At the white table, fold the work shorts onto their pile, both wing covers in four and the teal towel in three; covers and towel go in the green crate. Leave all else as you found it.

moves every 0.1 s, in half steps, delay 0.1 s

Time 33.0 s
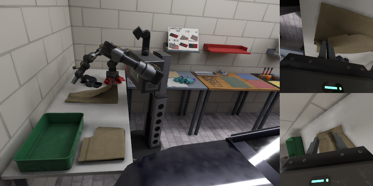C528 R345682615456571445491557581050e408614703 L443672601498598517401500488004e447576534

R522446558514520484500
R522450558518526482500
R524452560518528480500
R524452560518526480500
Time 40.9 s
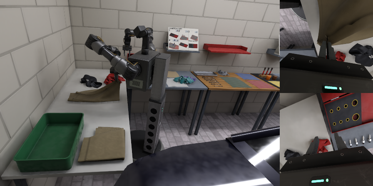C528 R466645759500599517600500503050e525570744 L449673626503599517402500519004e409574577

R496500498 L492500478500492500500 B500500482
R494500498 L492500478500492500500 B500500482
R494500498500498500500 L492498480500494500500 B500500483
R494500498 L492498482500494500500 B499500485
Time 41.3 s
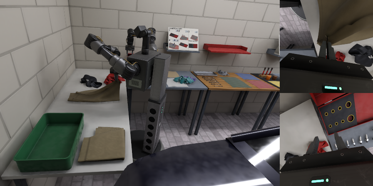C528 R474645762500599517600500498050e533570744 L449673626503599517402500518004e407574580

R494500498 L492500482500494500500 B499500486
R494500496 L494500482500494500500 B500500487
R494498496500498500500 L494500484500494500500 B501500489
R492500498 L494500486500494500500 B500500490
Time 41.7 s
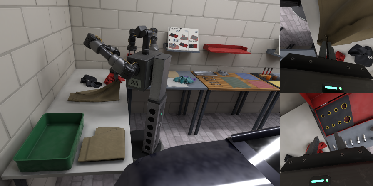C528 R480645763501599517600500495050e538570743 L449672625503599517402500518004e405573582

R490500500 L494500488 B500500492
R492498498 L496498490500498500500 B500500493
R492498496502498500500 L496498490500496500500 B500500495
R492500496 L496500492 B500500496
